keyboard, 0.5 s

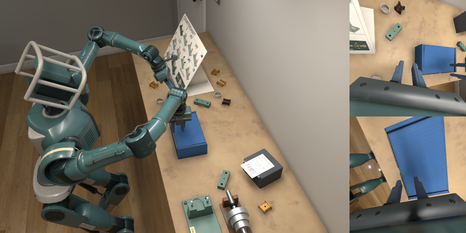R -60 1092 1045, -6 100 6, 99 5 14, 32. L -77 1049 1276, 45 87 -22, -2 -23 -97, 22. Base. Camera 1203, -5 69 72, 100 7 0

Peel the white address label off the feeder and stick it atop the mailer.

R> d57 r15 s62 i14 e40 j6 x1 L> d28 f6 s66 k8 q4 j22
